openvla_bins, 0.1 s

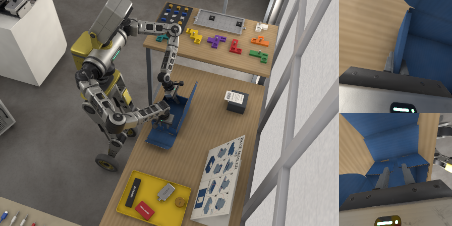R -29 73 1775, 2 48 87, -94 -29 19, 35. L 57 -79 1950, 44 65 63, -35 76 -54, 10. Base. Camera 1579, 3 -57 -82

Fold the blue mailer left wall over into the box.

128 128 128 128 128 128 84 128 128 128 131 129 127 19 128 128 128
